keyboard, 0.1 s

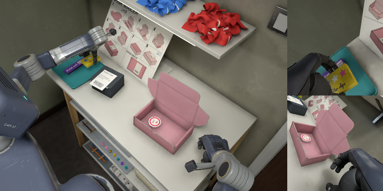R 237 769 408, -1 98 20, 2 -20 98, 32, tips 15 23 124, 24 70 126, 6 70 125, -10 40 67, -22 39 59. L -231 844 961, 0 100 1, 69 1 -73, 50, tips 15 -13 125, 24 -78 125, 6 -78 126, -10 -41 57, -21 -40 52. Base. Camera 925, 3 76 65, 100 -4 0

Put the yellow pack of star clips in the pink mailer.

R> x1 L> d7 r13 s10 e2 x15
